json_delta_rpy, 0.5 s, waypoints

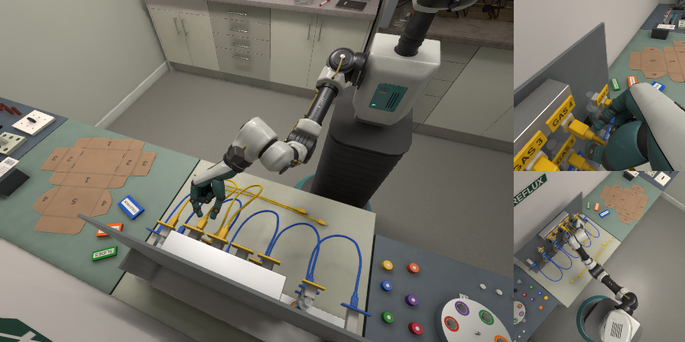R 690 -378 1161, 65 14 -75, 20 -98 0, 7, tips 15 32 125, 15 64 126, 6 43 73, -10 40 65, -22 39 59. Base. Camera 859 -158 1679, -52 -24 -82, -37 93 -4

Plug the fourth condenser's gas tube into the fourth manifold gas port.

{"arm": {"position": {"x": -0.1, "y": 0.7, "z": 0.0}, "rotation": {"roll": -0.1, "pitch": 0.2, "yaw": 0.5}, "grip": 0.00, "thumb": {"thumb_x": 0.7, "thumb_y": 13.6, "thumb_z": -2.9}, "index": {"index_x": 1.3, "index_y": -14.1, "index_z": -2.8}, "middle": {"middle_x": -0.2, "middle_y": 0.2, "middle_z": 1.1}, "ring": {"ring_x": 0.0, "ring_y": 1.1, "ring_z": -0.3}, "little": {"little_x": 0.1, "little_y": -0.2, "little_z": -0.3}}}
